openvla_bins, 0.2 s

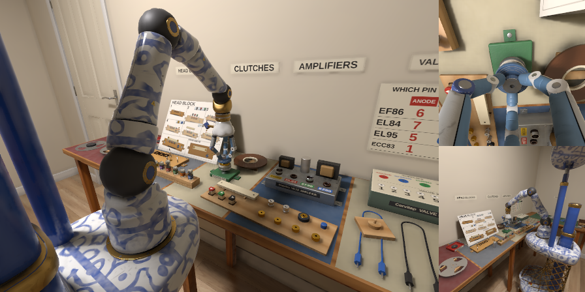R 21 38 876, 5 94 35, 94 -16 31, 22, tips 0 -19 146, 17 10 146, -15 10 146. Base. Camera 1220, -4 -93 -35

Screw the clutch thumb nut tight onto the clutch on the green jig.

128 128 128 133 209 158 13 128 128 128 128 129 128 128 128 128 128 128 128
